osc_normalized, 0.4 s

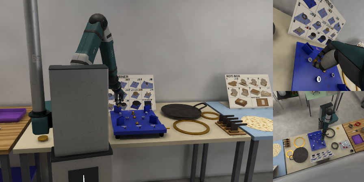R 395 -288 947, 1 0 -100, 73 -68 0, 4, tips 15 33 124, 16 58 126, 6 46 62. Base. Camera -1115 62 1464, 92 -29 -26, -29 -96 3

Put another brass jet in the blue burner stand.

[-0.266, -0.460, -0.055, 0.004, 0.002, -0.274, 1.00, 0.000, 0.000, 0.000, 0.000, 0.000, 0.000, 0.000, 0.000, 0.000, 0.000, 0.000, 0.000]
